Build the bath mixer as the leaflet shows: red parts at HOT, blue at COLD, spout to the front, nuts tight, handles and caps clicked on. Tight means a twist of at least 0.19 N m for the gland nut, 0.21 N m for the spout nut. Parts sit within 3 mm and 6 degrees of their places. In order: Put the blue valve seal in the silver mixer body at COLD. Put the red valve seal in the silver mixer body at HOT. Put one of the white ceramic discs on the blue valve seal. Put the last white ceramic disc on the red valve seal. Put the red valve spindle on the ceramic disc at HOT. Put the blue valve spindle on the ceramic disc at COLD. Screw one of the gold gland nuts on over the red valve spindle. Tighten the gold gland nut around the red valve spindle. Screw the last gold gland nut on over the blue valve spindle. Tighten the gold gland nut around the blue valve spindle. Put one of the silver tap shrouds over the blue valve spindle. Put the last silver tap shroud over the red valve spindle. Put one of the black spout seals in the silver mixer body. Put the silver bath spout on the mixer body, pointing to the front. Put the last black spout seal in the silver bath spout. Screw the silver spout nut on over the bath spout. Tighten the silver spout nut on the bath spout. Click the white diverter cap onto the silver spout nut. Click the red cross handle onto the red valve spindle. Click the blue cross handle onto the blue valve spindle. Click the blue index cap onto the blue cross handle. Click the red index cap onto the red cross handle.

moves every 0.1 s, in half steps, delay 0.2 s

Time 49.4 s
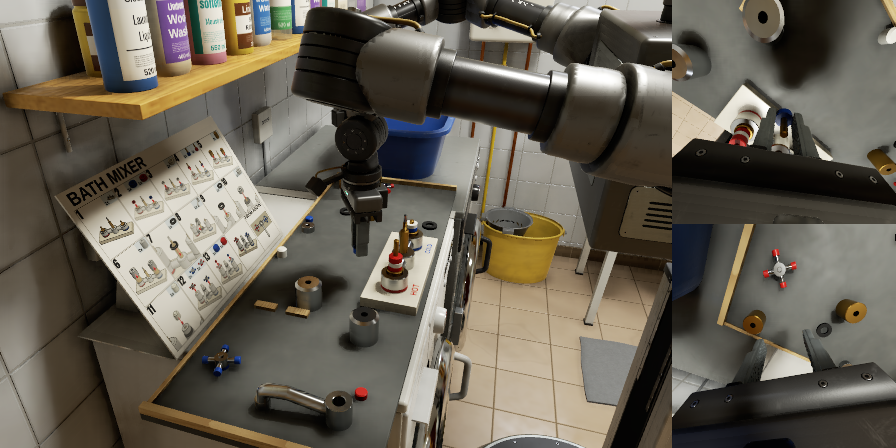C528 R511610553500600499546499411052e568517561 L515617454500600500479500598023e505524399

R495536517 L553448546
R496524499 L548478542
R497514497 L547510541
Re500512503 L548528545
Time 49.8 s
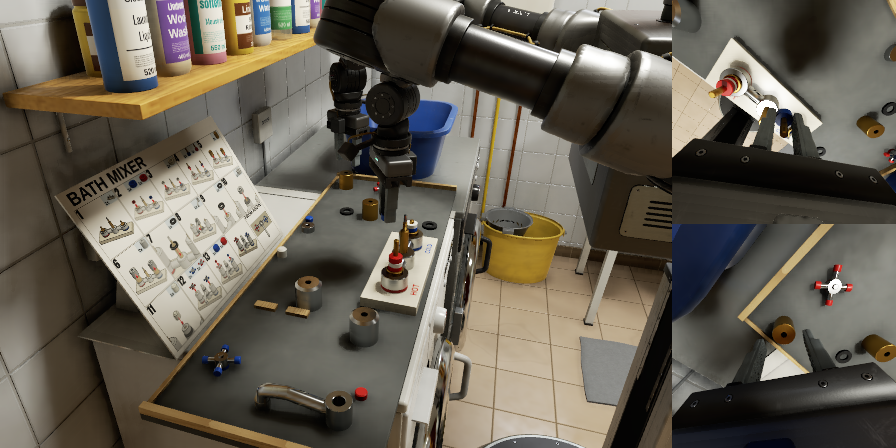C528 R510618564500600500567500425052e567525562 L528606466499600500480500598023e512514411

L548528545
L539524534
L525518520
L510512506
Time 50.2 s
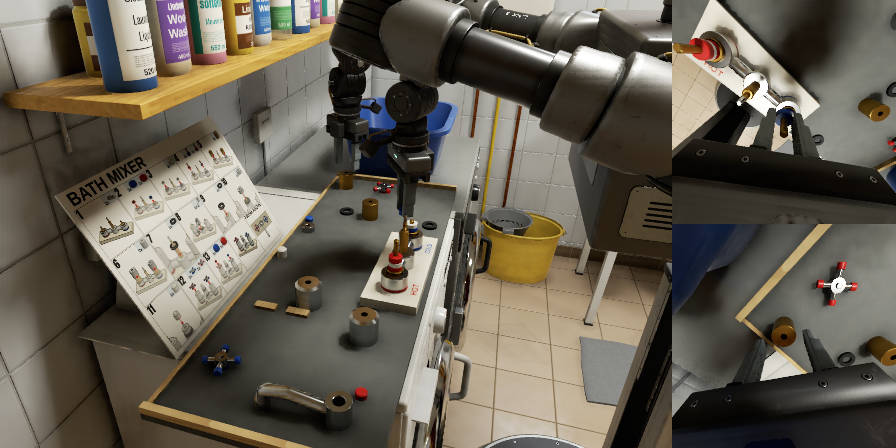C528 R510620564500600500567500425052e567527563 L537609474500600500479500598023e517517422

L502508501
L500504500
hold
hold
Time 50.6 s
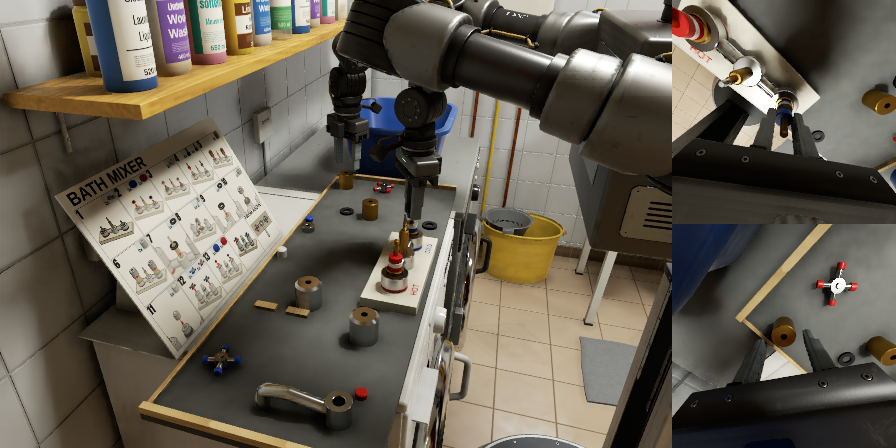C528 R510620564500600500567500425052e567527563 L540612477500600500480500598023e518519425

L500500500
hold
hold
hold
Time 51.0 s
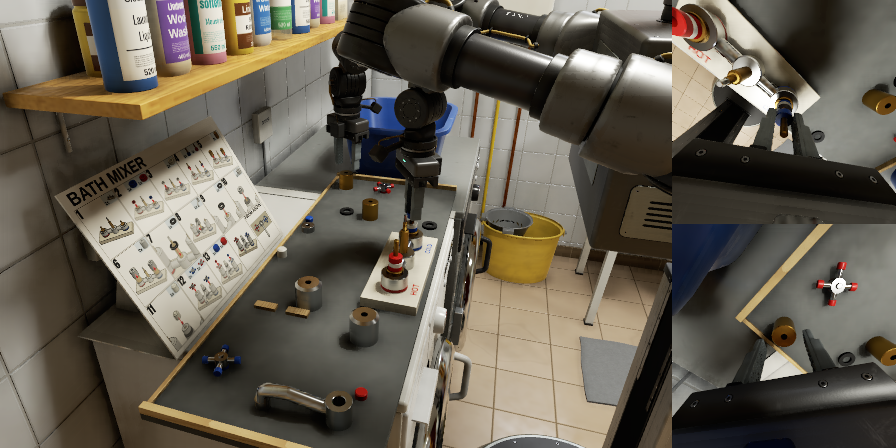C528 R510620564500600500567500425052e567527563 L540612477500600500480500598023e518520426

hold
L498502499
L498506499
L498510499
L500510497
L501510498
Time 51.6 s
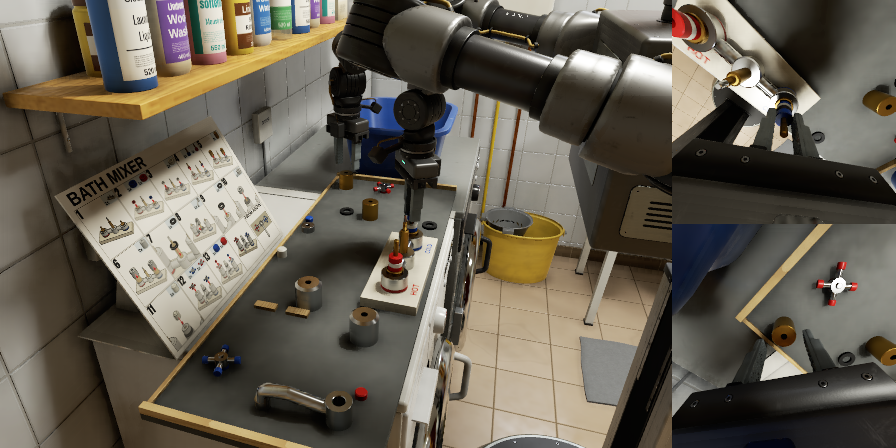C528 R510620564500600500567500425052e567527563 L540613477500600500480500598023e518520426

L500510500
L500510500
L500508500
hold
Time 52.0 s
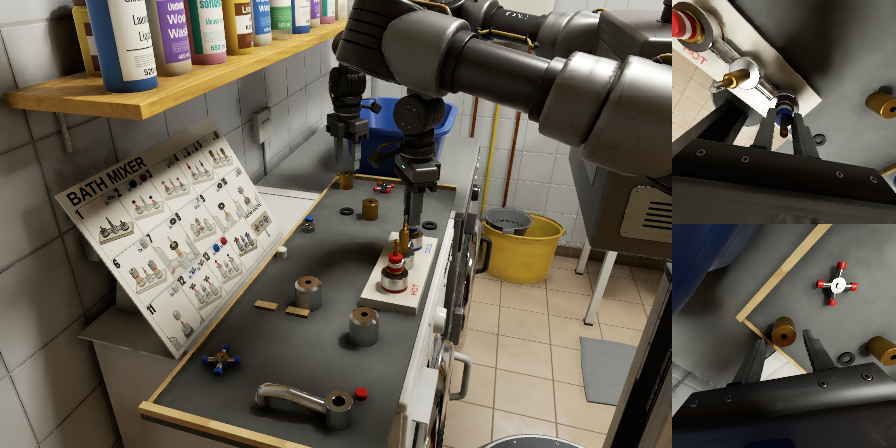C528 R510620564500600500567500425052e567527563 L540616477500600500480500598023e518522426

hold
L500500500
hold
hold
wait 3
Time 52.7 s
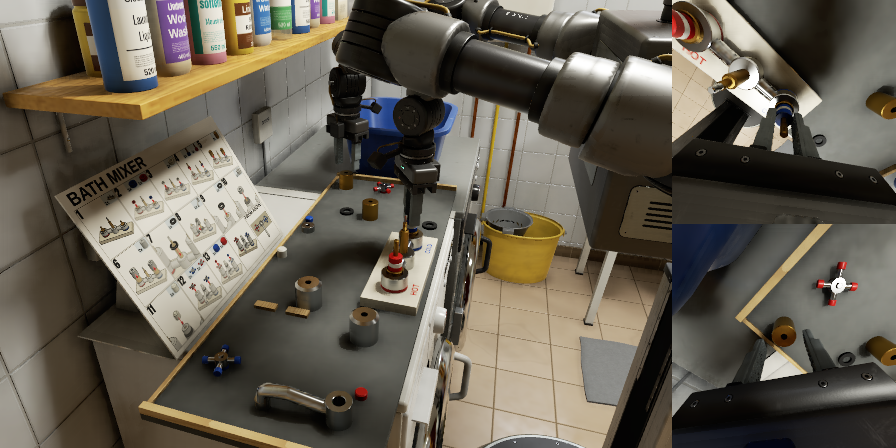C528 R510620564500600500567500425052e567527563 L540616477500600500480500598023e518522426

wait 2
R498510499 L500500500500500500514
R497520497 L500500500500500500512
R497536497
R498544499
R500542500
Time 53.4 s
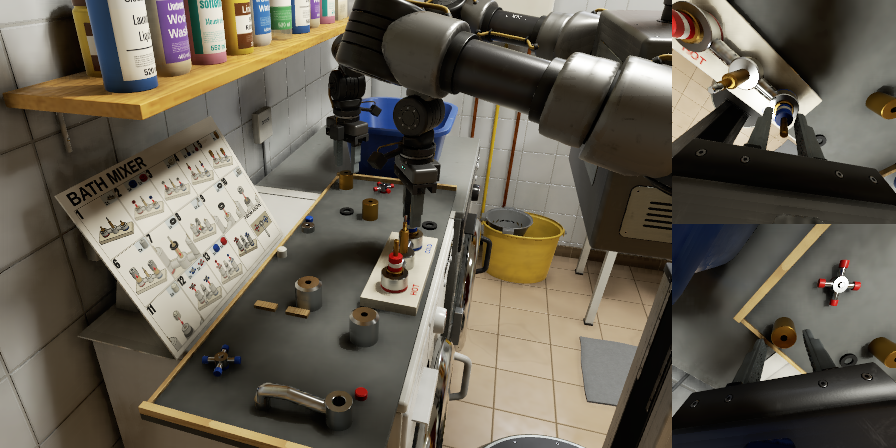C528 R509622564500600500567500425052e567528562 L540616477500600500480500598037e518522426

R500530500 L501498498
R501516498 L501488498
R501506498500500500477 L501474498
L500448497
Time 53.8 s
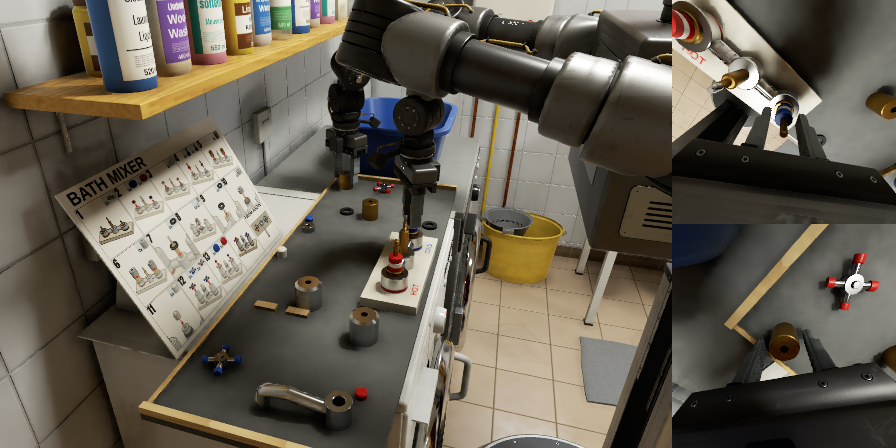C528 R509630564500600500567500425052e565533562 L540615477500600500480500598035e518522426

L495426493500500500515
L483422477e503424463
L468438451e493428444
L450462424e475452419
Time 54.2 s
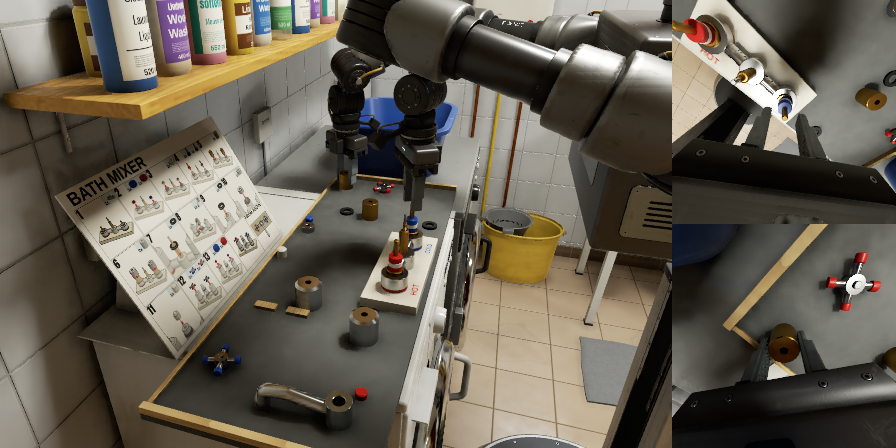C528 R509630564500600500567500425037e565534562 L539604476500600500480500598035e518516424

R500496500 L437486405e461482402
R500484497 L428504394e457498391
R499468492500498500500 L425512389e461504386
R505448470500486500500 L424516386
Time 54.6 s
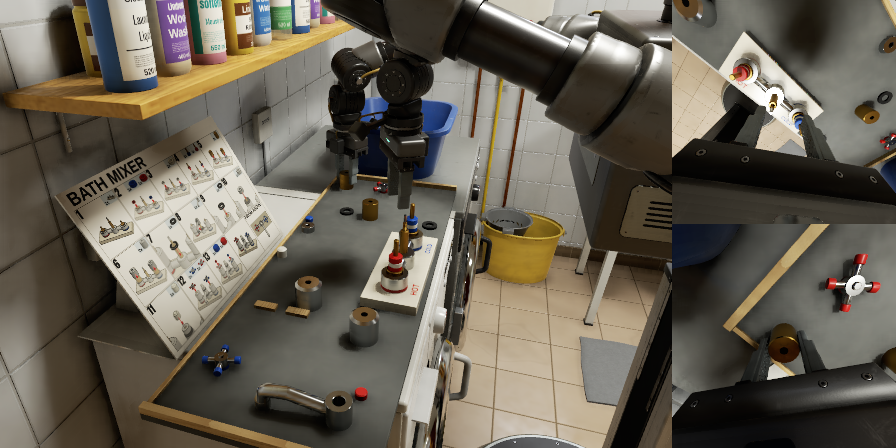C528 R509630564500600500567500425037e565534562 L529598461500600500480500598050e514505409

R509434444500474500500 L426516387
R513436418500462500500 L427516389
R515446401500454500500 L424518386
R517470390498448499500 L426518387e497514394
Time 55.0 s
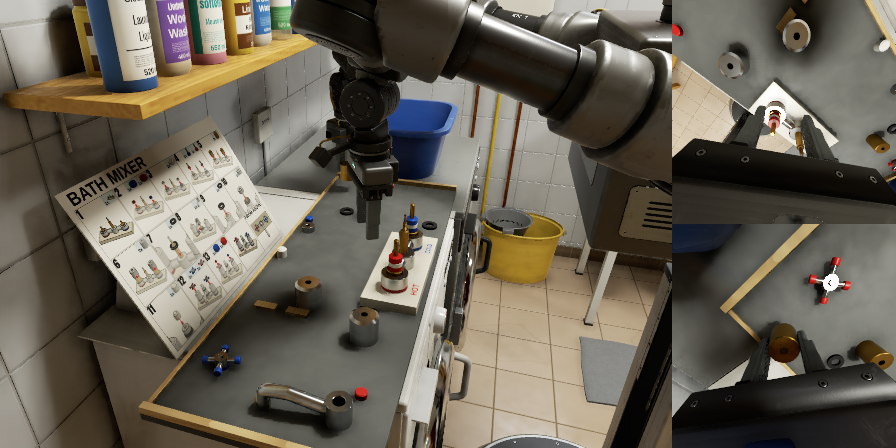C528 R510620557500600500575500434037e567527562 L514601438500600500480500598050e507507385

R515486386498446499500 L425518389e505510398
R516496384498444499500 L425516392
R519496384500444500500 L426516393
R519496384500444500500 L436514404
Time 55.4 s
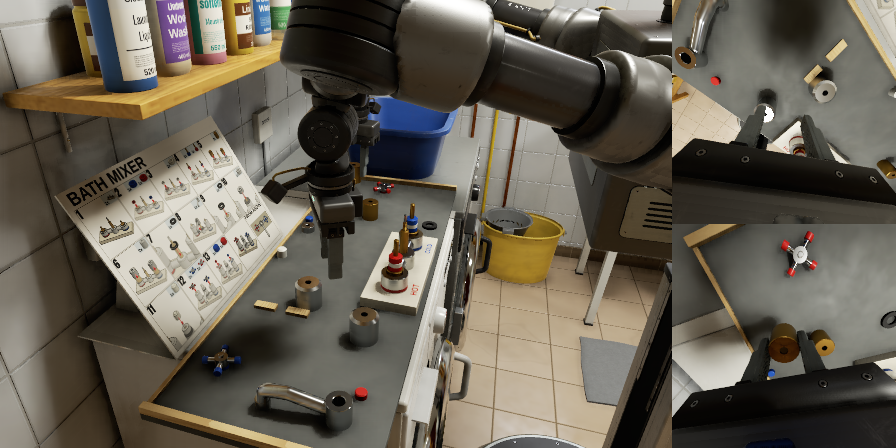C528 R513615535500600500594500465037e565520559 L499605416500600500480500598050e506510363

R518496383500444500500 L449514421
R518496383498444499500 L467516450
R519496384498444499500e463484430 L483520474
R518496385500444500500 L494518492
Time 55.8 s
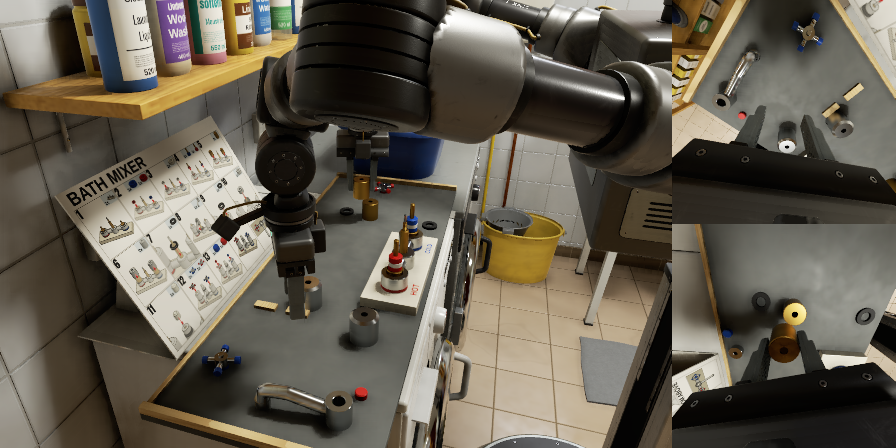C528 R517614511500600501600500503037e559517550 L487608397500600500480500598050e508514347

R517496387500444500500 L498512499
R518490385500444500500
R519478387498446499500
R519458394500452500500
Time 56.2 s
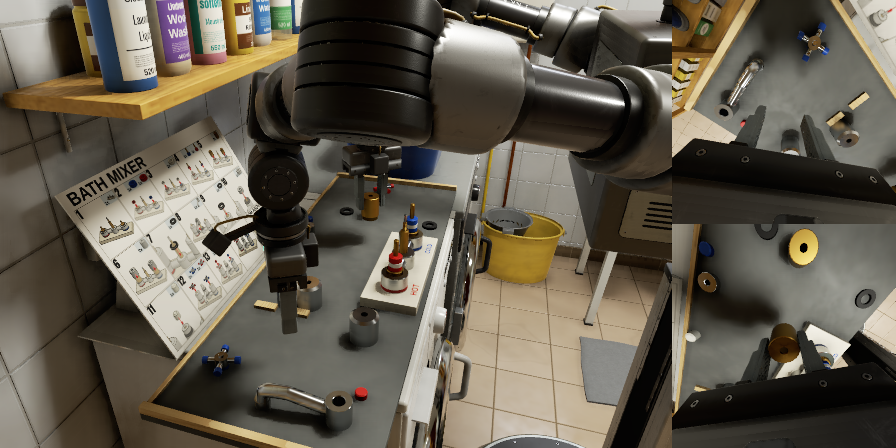C528 R521614488500600500591500542037e552515535 L485611396500600500480500598050e508516345

R516440403500456500500
R514428408500460500500
R514428411498460499500
R515446404500454500500
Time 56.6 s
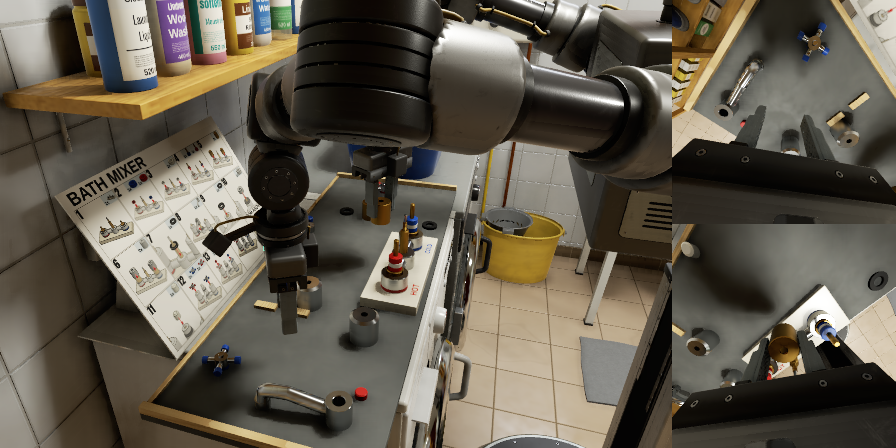C528 R524605467500600501572500569037e548509519 L485611396500600500480500598050e508516345

R515468401500452500500
R514492414500458500500
R509508436498468499500
R506534466500482500500
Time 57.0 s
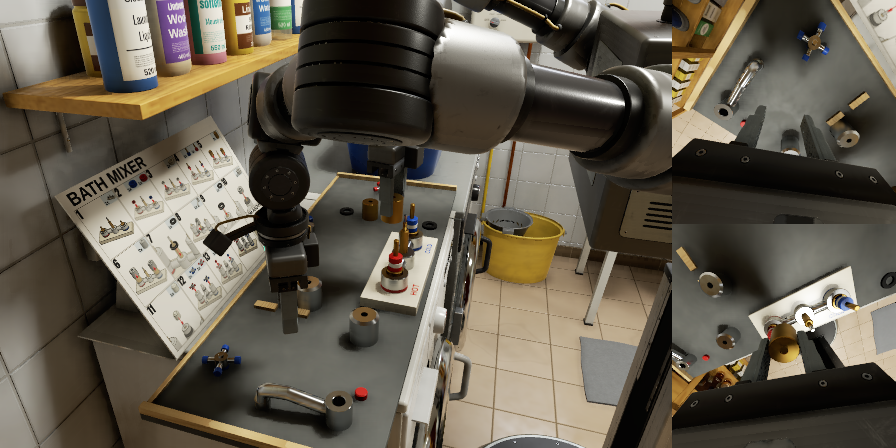C528 R527595448500600501547499588037e549501502 L485611396500600500480500598050e508516345

R503552487
R501552498
R500540500
R500524500
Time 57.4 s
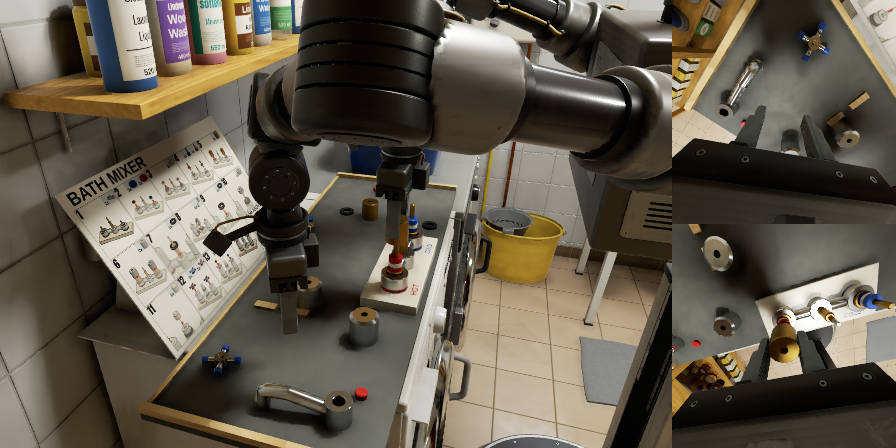C528 R528603442500600501537499593037e548504494 L485611396500600500480500598050e508516345

R502512501
hold
hold
R500498500
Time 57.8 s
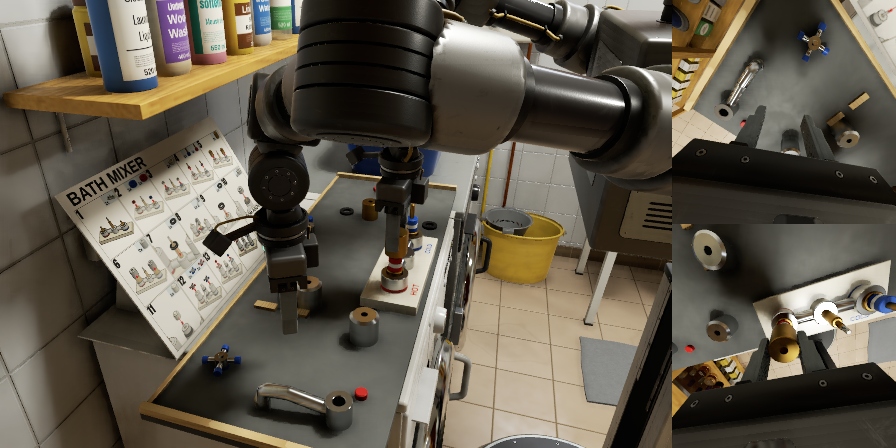C528 R528608442500600501537499593037e546509493 L485611396500600500480500598050e508516345

hold
hold
hold
hold
R502502501
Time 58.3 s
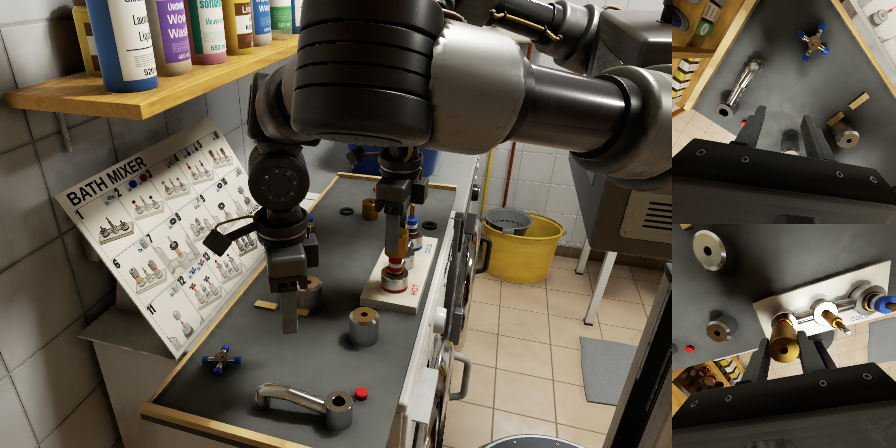C528 R528608442500600501537499593037e546509493 L485611396500600500480500598050e508516345

R502504501
R502508501
R501510498
R501510498
R500510500
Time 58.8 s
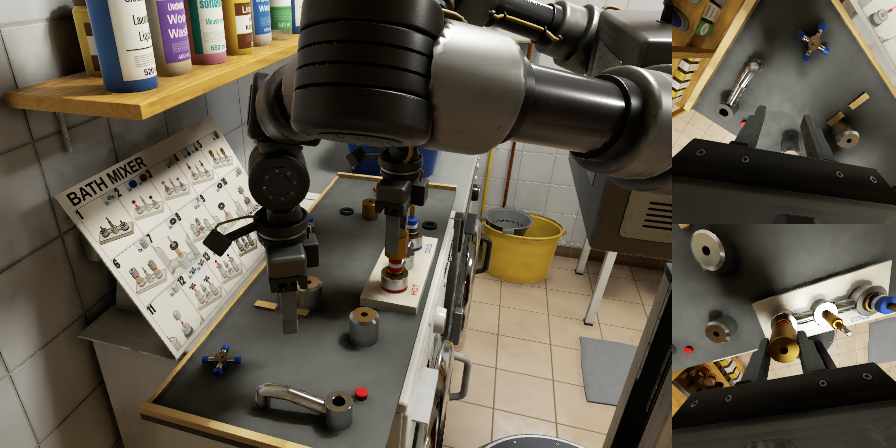C528 R528609442500600501537499593037e546509493 L485611396500600500480500598050e508516345

R502510501
R502510501
R500510500
R500510500
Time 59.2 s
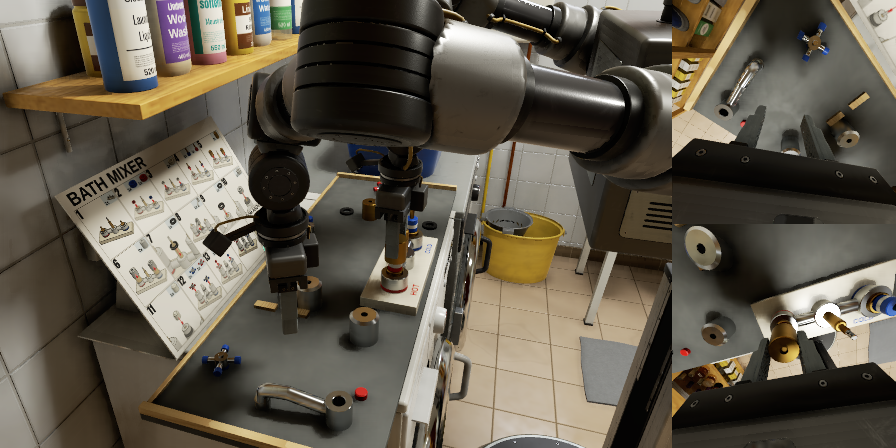C528 R528611442500600501537499593037e545511493 L485611396500600500480500598050e508516345

R500510500
R500510500
R502510501
R503510500
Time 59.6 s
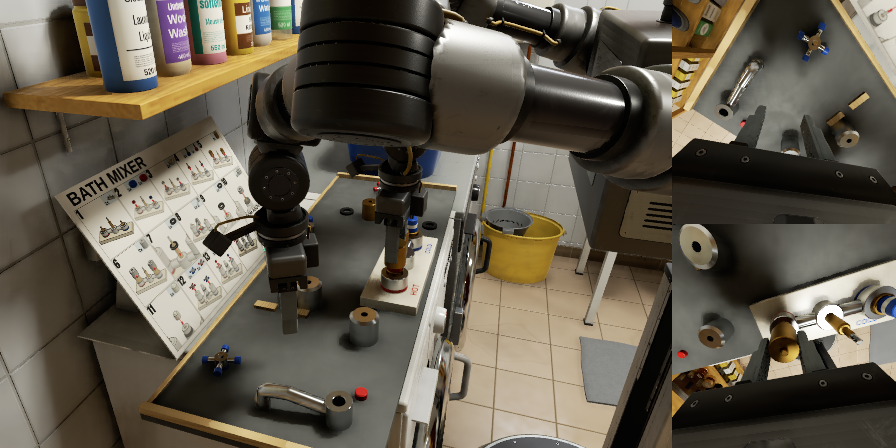C528 R528614442500600501537499593037e545513493 L485611396500600500480500598050e508516345

R500510500
R500510500
R500508500
R500508500
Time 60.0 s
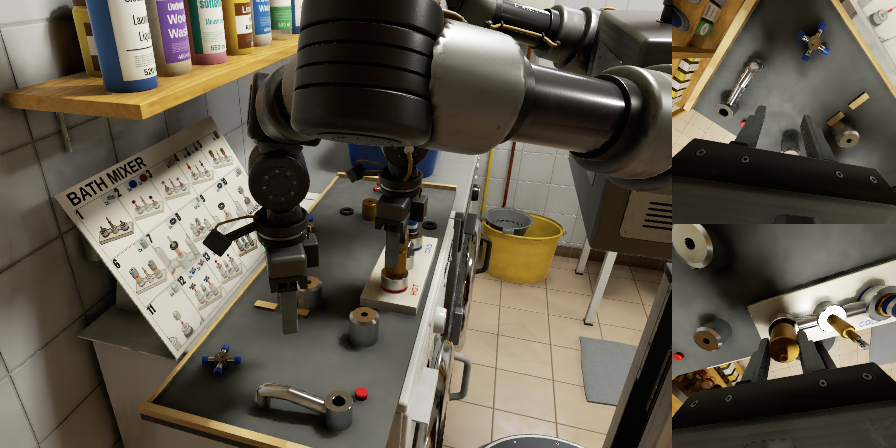C528 R528616442500600501537499593037e544515492 L485611396500600500480500598050e508516345

R500498500
hold
hold
hold
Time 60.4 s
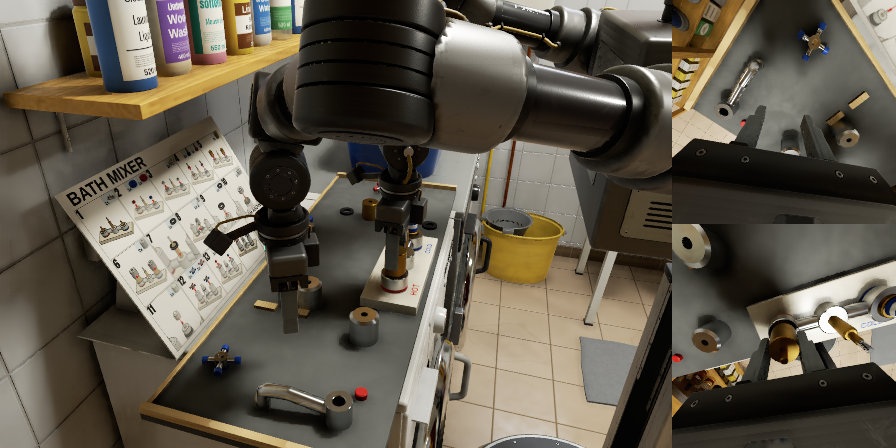C528 R528617442500600501537500593037e544515492 L485611396500600500480500598050e508516345

hold
hold
R500500500500546500500
R500502500500594500500
R500502500500620500500
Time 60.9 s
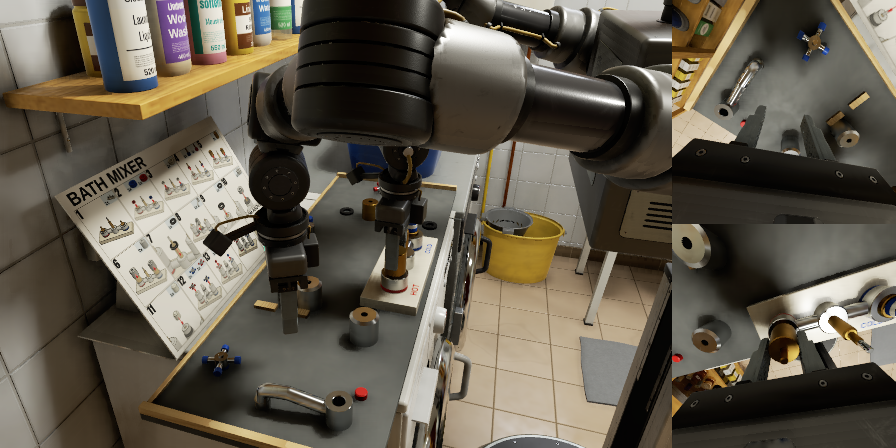C528 R528617442500600501537500593037e544515492 L485611396500600500480500598050e508516345

R500504500499622502500
R500504500499624502500
R500504500500624500500
R500504500500624500500e496520507
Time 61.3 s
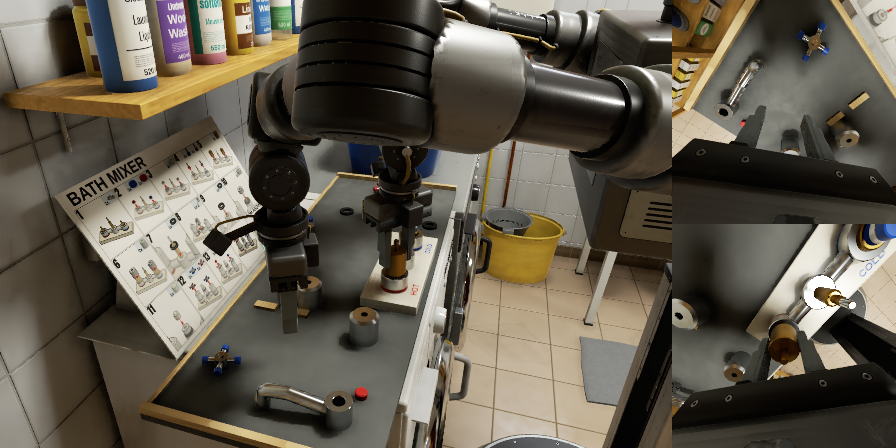C528 R528617442500600500589500545037e543521495 L485611396500600500480500598050e508516345

R500504500499624502500e499508502
R500504500499622502500
R500504500500622500500e500500500
R500504500500622500500
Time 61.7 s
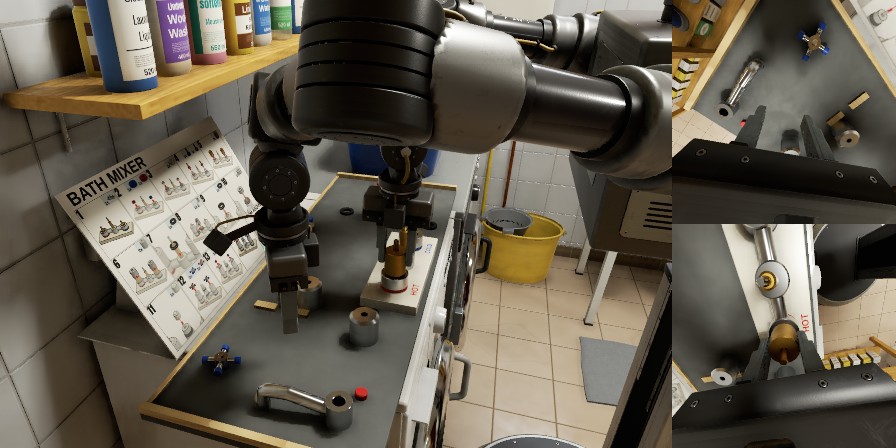C528 R528617442500600500592500461037e542524496 L485611396500600500480500598050e508516345

R500504500500622500500e501494498
R500504500500624500500
R500504500500622500500e500498500
R500504500500622500500e499506502
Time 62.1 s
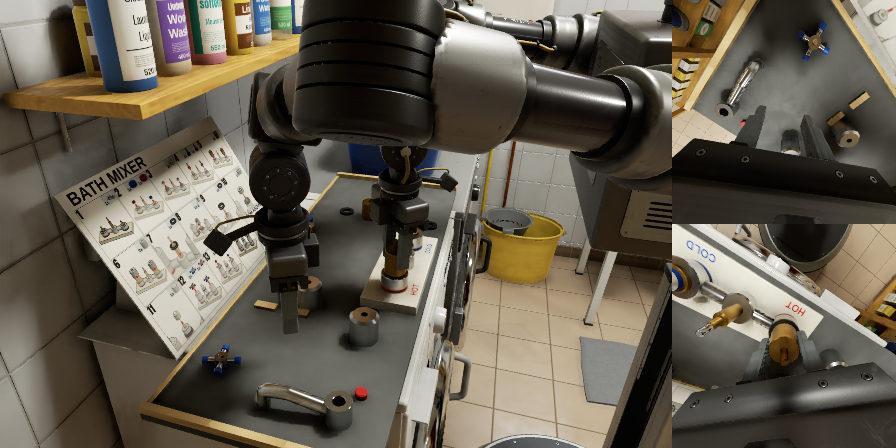C528 R528617442500600500532500405037e542525497 L485611396500600500480500598050e508516345

R500504500500622500500e501494496
R500504500500624500500
R500504500500622500500e500500500
R500504500500622500500e500502497
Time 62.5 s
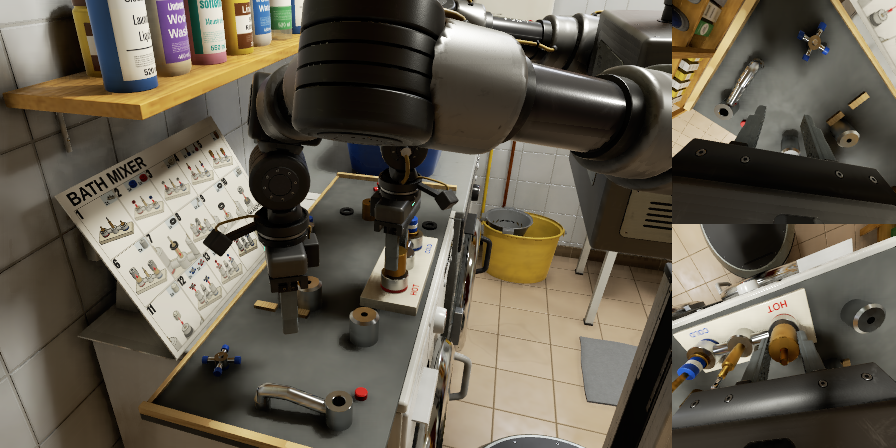C528 R528617442500600500450500413037e542525497 L485611396500600500480500598050e508516345

R500504500500622500500e501494496
R502504501500622500500e500500500
R502504501500622500500e499506502
R502504501500624500500e498508499
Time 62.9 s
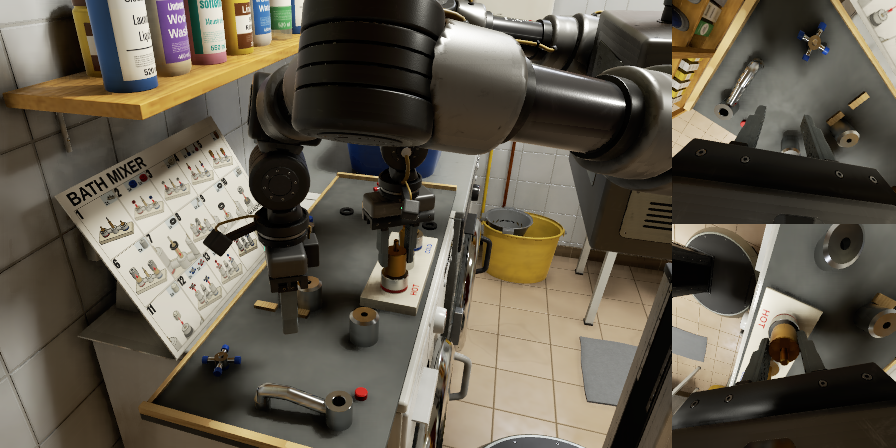C528 R528617442500600500402500480037e542525496 L485611396500600500480500598050e508516345

R502504501500624500500e499510502
R502504501500622500500e500500500
R502504501500614500500
R502504501500574500500e499508502
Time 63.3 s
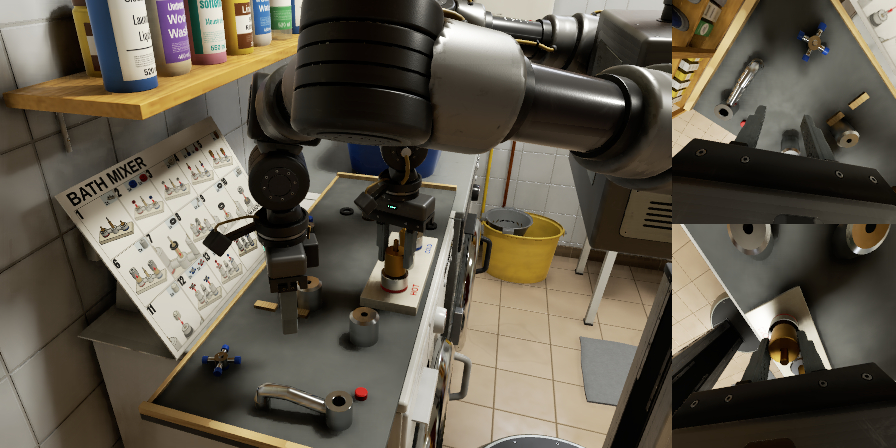C528 R528617442500600500421500561037e542525497 L485611396500600500480500598050e508516345

R502504501500534500514
R502504501500506500509
hold
hold
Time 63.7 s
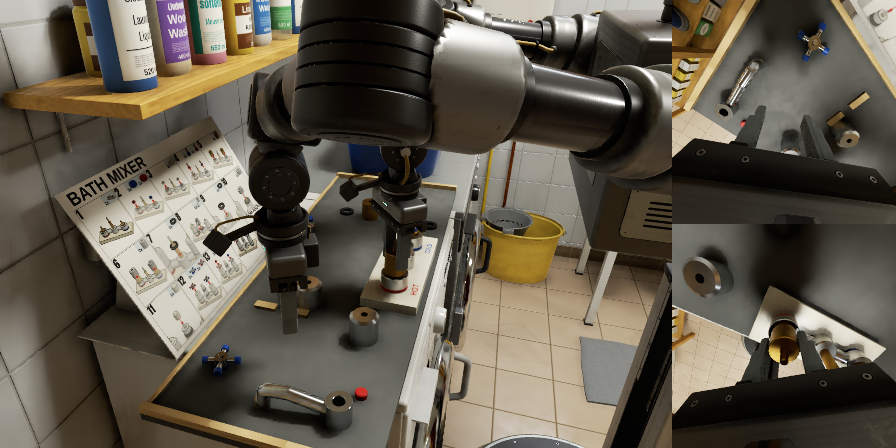C528 R528617442500600500464500593037e542526497 L485611396500600500480500598050e508516345

R500500500
hold
R501500498500492500500
R501500498500452500500
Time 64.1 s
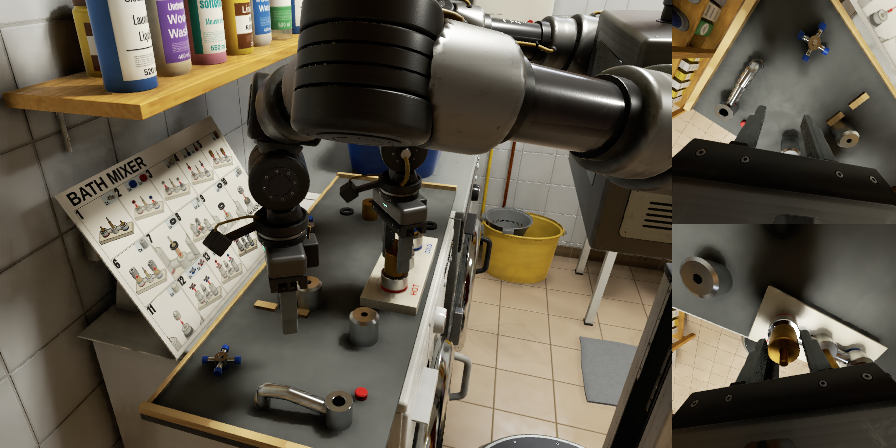C528 R528618442500600500464500593046e541526497 L485611396500600500480500598050e508516345

R500498500500406500500e505472491
R500498500500380500500
R502500501500374500500
R502500501500374500500
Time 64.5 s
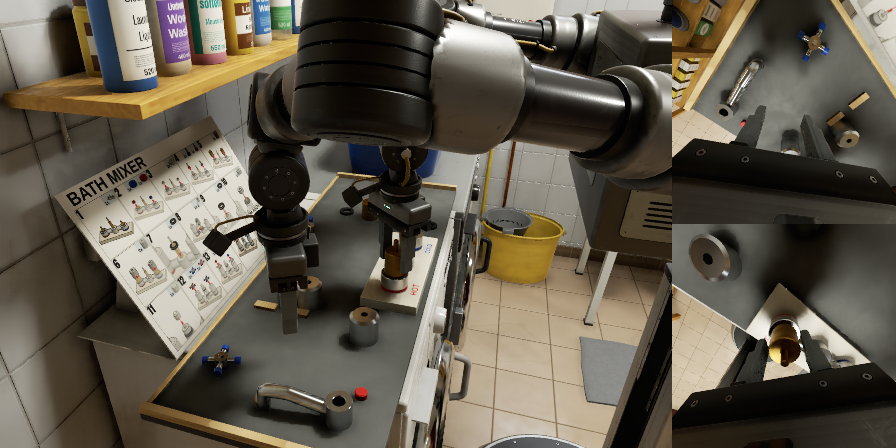C528 R528618442500600500437500578046e542524496 L485611396500600500480500598050e508516345

R499500502500374500500e508468485
R500498500500374500500
R500498500500374500500
R501498498500374500500
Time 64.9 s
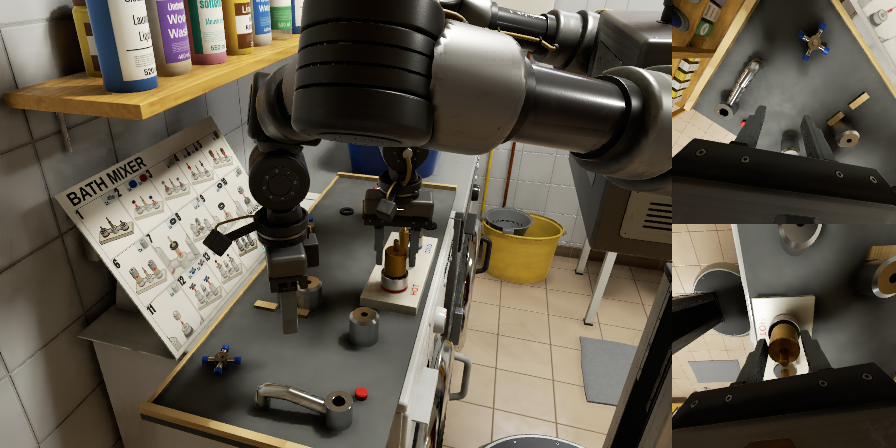C528 R528618442500600500400500501046e543518494 L485611396500600500480500598050e508516345

R502500501500374500500e504488493
R499500502500372500500e500500503
R499500502500372500500
R499500502500374500500e500500500
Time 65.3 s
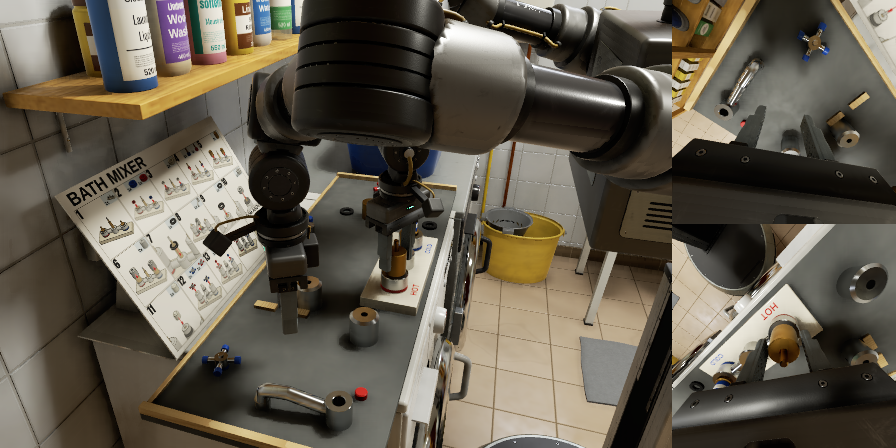C528 R528617442500600500435500424046e545513491 L485611396500600500480500598050e508516345

R500498500500374500500e500498500
R501500498498374499500e499502504
R500500500500372500500e499502504
R502500501500372500500
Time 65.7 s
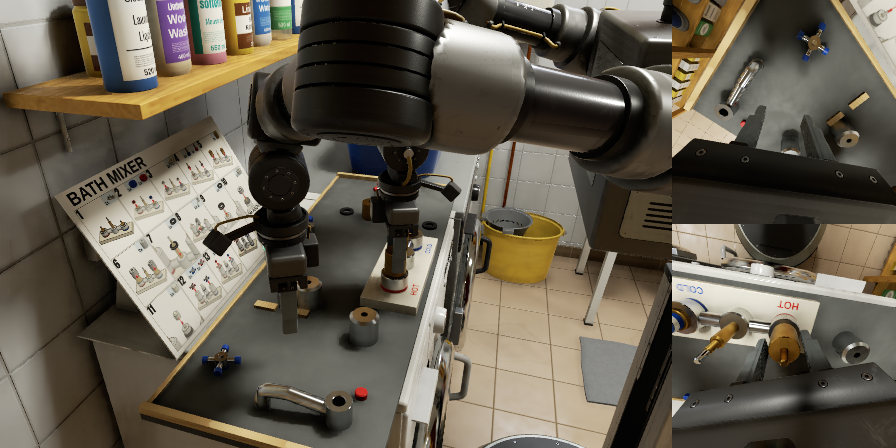C528 R528618442500600500518500402046e545513491 L485611396500600500480500598050e508516345

R500500500500372500500e499502504
R500500500500374500500
R501500498500372500500e499504504
R502498501500372500500
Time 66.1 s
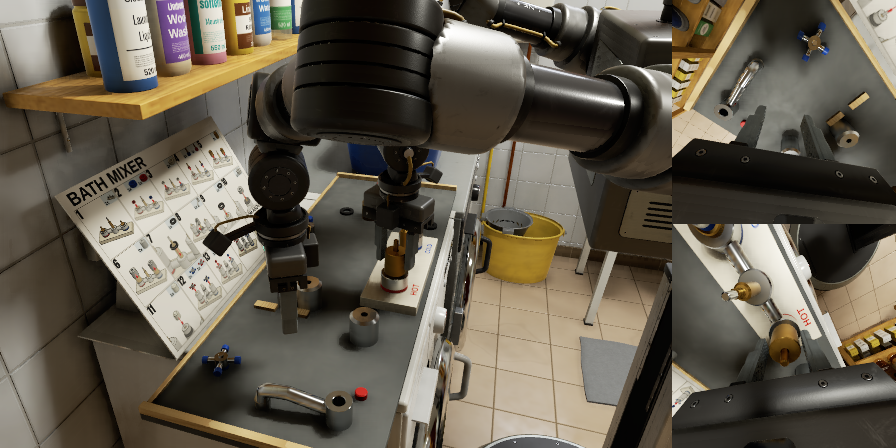C528 R528618442500600501587500451046e545513491 L485611396500600500480500598050e508516345

R500500500498374499500e499504504
R499498502500374500500e499502504
R500500500500374500500e499502504
R500500500500372500500
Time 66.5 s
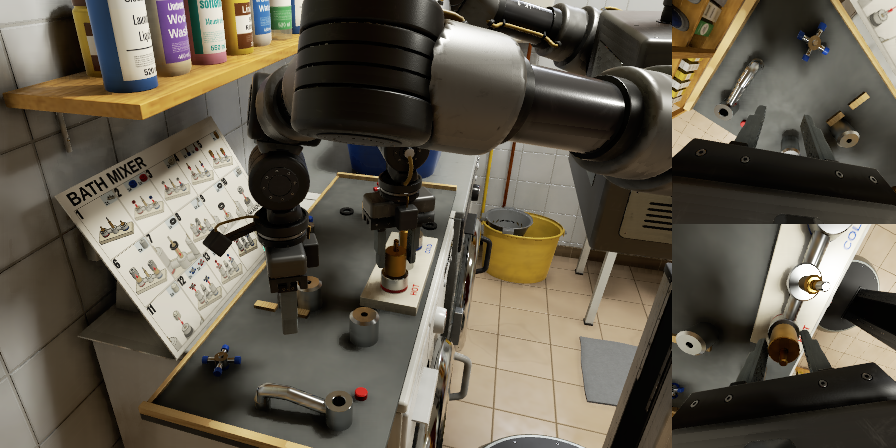C528 R528617442500600500593500536046e545513491 L485611396500600500480500598050e508516345

R500500500500382500500
R501498498500424500500
R503498500500468500483
R502500501
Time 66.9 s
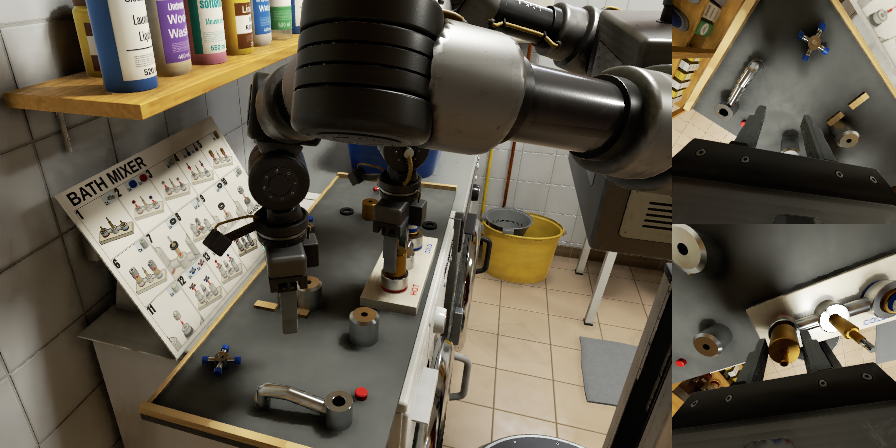C528 R528618442500600500533500594046e545511489 L485611396500600500480500598050e508516345

hold
hold
hold
R499500502500500500491
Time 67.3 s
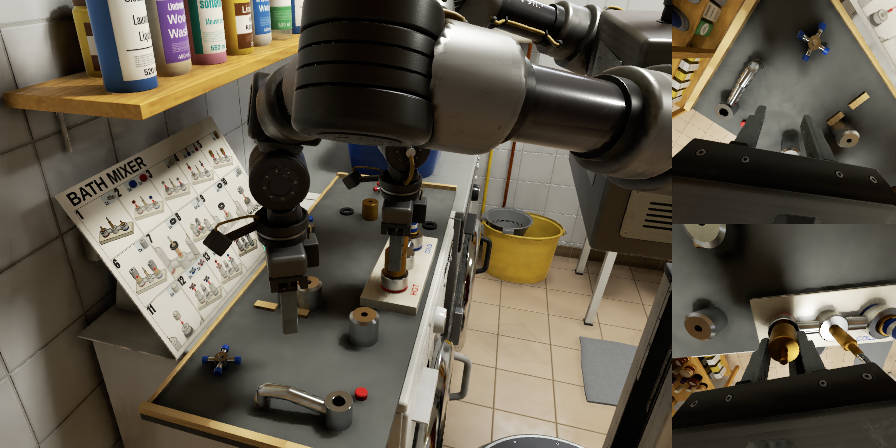C528 R528617442500600500519500598037e546510489 L485611396500600500480500598050e508516345

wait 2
R499500502500550500500
R499500502500598500500
R499500502500624500500
R499500502500626500500
R499500502500626500500
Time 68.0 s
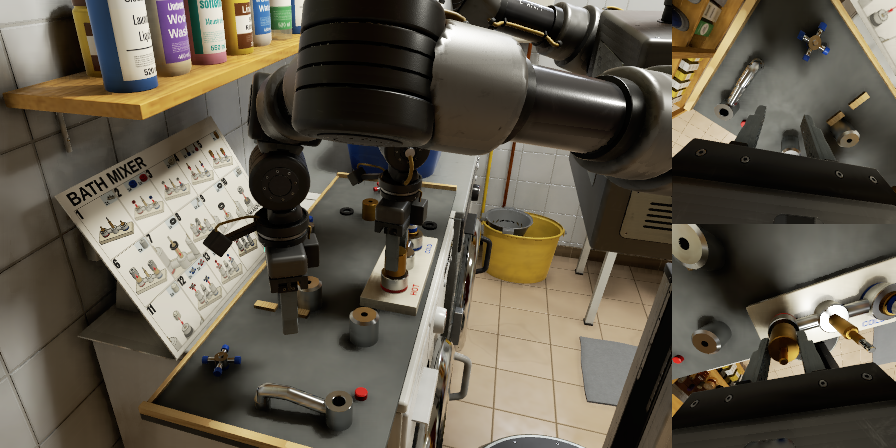C528 R528617442500600500548500587037e545512490 L485611396500600500480500598050e508516345

R499500502500626500500
R499500502500626500500
R499500502500626500500
R499500502500626500500
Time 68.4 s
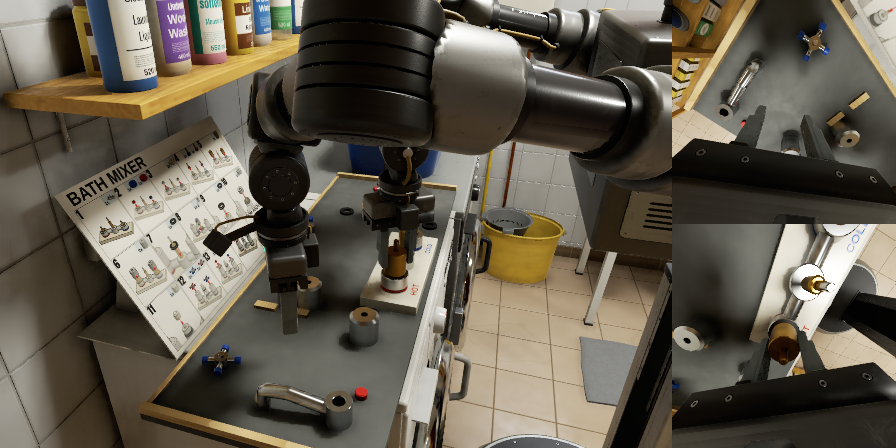C528 R528617442500600500598500519037e543519494 L485611396500600500480500598050e508516345

R500500503500626500500
R500500503500626500500e499506504
R502500501500624500500
R502500501500626500500e501492498
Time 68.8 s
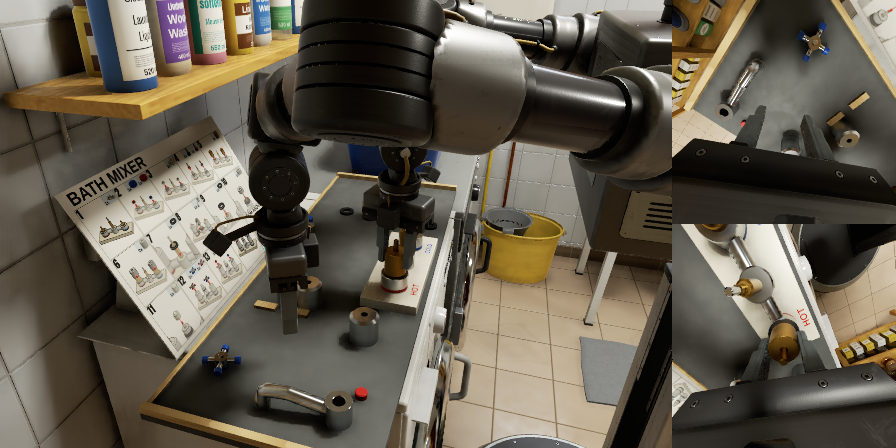C528 R528617442500600500578500437037e542525496 L485611396500600500480500598050e508516345

R502500501500626500500
R502500501500624500500e501494498
R502500501500624500500
R500500500500626500500e501494496
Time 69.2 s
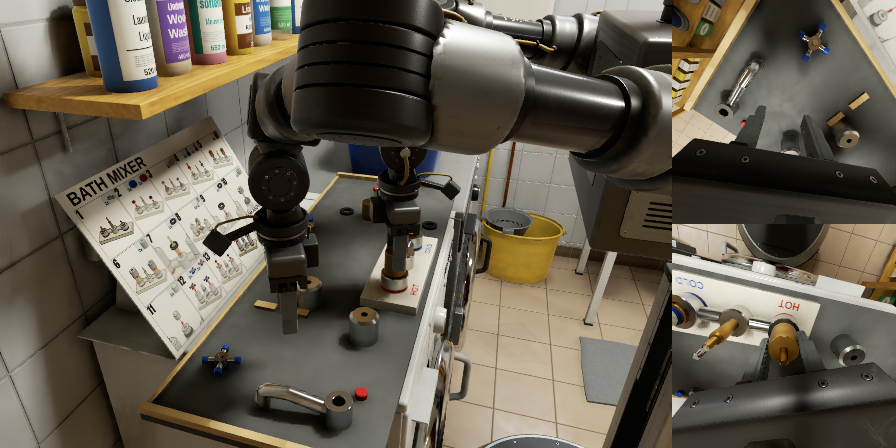C528 R528617442500600500502500400037e542525497 L485611396500600500480500598050e508516345

R500500500500626500500e500498497
R500500500500626500500e501492496
R500500500500626500500e500502500
R500500500500626500500e500502500
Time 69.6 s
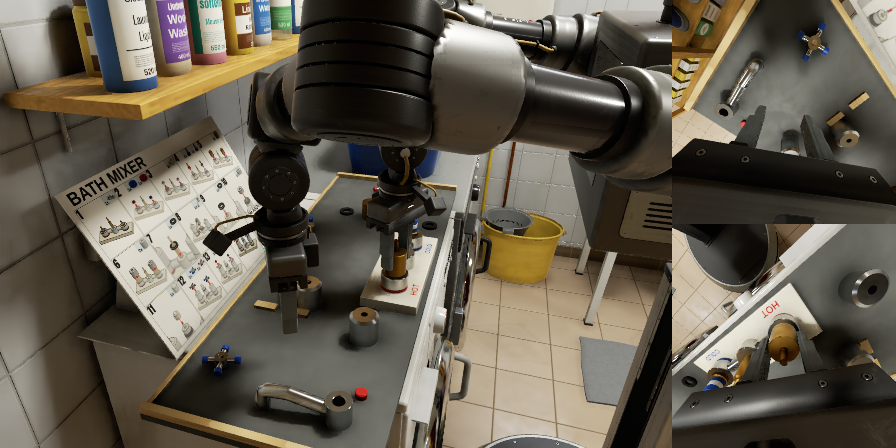C528 R528618442500600500425500434037e542525496 L485611396500600500480500598050e508516345

R500500500500624500500e500500500
R500500500500626500500e500500497
R500500500500626500500e500500497
R500500500500626500500
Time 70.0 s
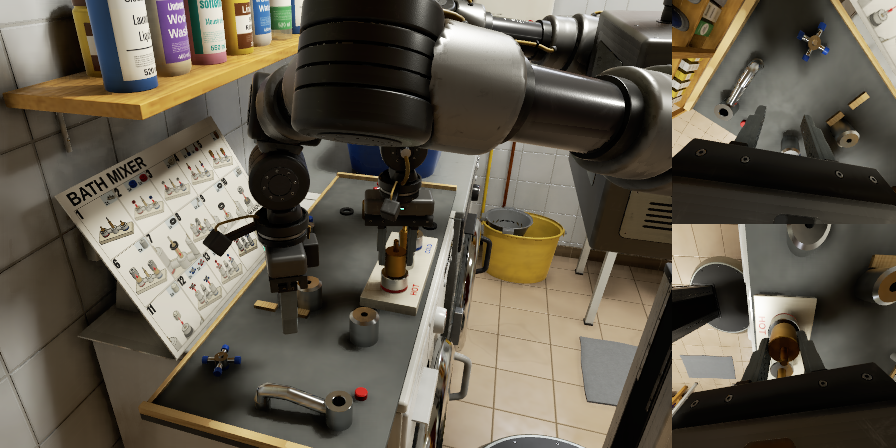C528 R528618442500600500401500515037e542525497 L485611396500600500480500598050e508516345

R500500500500618500500e499510502
R498500499500580500500
R498500499500532500514
R498500499500506500509
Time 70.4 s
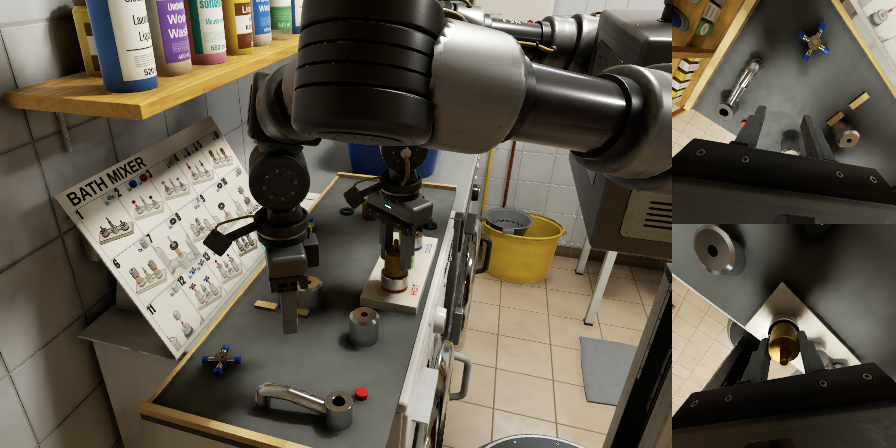C528 R528618442500600500447500585037e541527497 L485611396500600500480500598050e508516345

hold
hold
R502500501500490500500
R502500501500450500500
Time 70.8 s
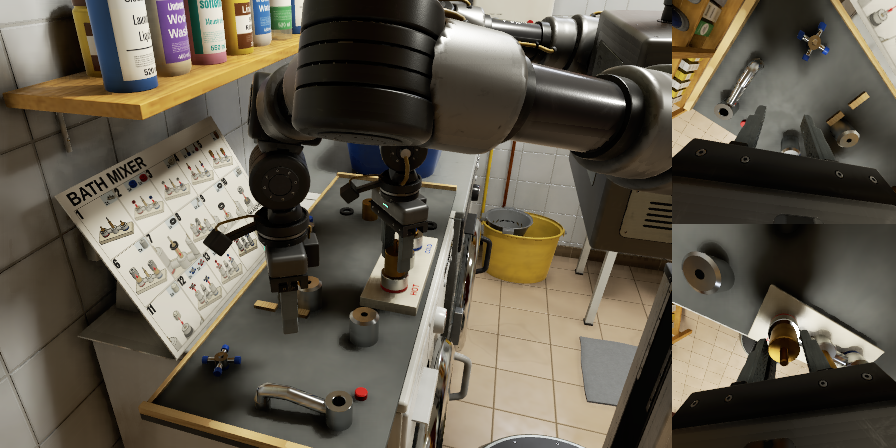C528 R528618442500600500460500592046e541527497 L485611396500600500480500598050e508516345

R502500501500406500500e505470491
R500500500500380500500
R500498500500374500500
R500498500500372500500
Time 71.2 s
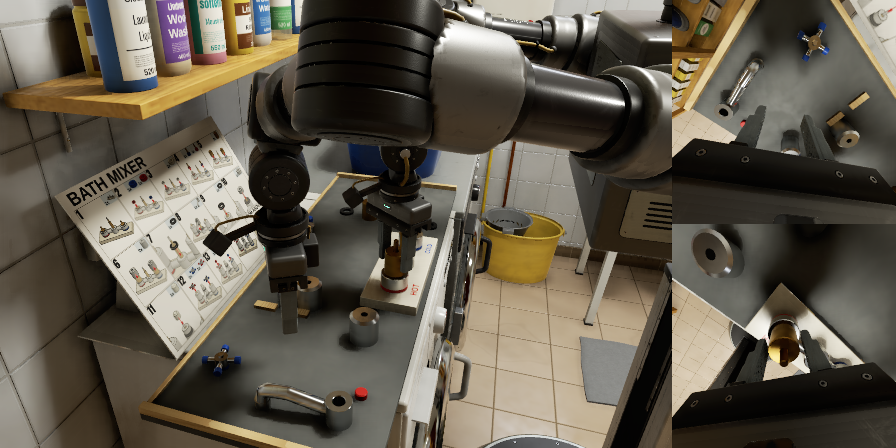C528 R528618442500600500433500574046e542524496 L485611396500600500480500598050e508516345

R499500502500372500500e508468485
R502500501500374500500
R502498501500374500500
R501498498500374500500
